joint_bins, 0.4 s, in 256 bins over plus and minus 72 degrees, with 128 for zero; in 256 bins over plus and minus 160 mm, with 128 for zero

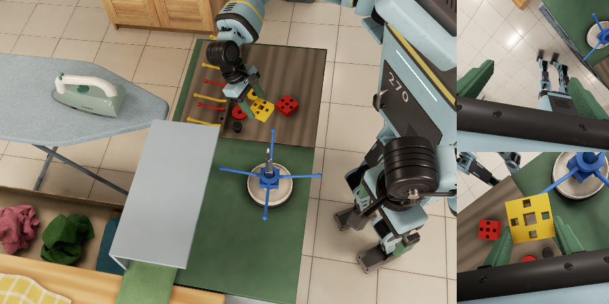R joints 105 51 -104 93 122 -79 91, 428 -236 189, -27 39 -88, 81 58 0, 57. L joints -12 145 39 83 140 -99 26, 401 312 518, 0 0 -100, 0 -100 0, 110. Torso joints 515. Base. Camera 698 519 1323, -10 -49 -87, -93 37 -10

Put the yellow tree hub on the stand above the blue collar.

141 112 130 127 134 136 162 108 128 128 128 128 128 128 128 255 128 128 128 128
